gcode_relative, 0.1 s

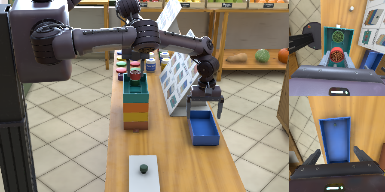R 640 -145 82, 0 0 -100, -98 18 0, 110. L 396 36 201, 0 0 -100, 99 -15 0, 42. Base. Camera 137 -1403 840, 18 87 -45, 98 -20 2

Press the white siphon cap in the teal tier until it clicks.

T2 G91 G1 X0.0 Y0.0 Z0.0 A0.0 B0.0 C0.0 S32.1
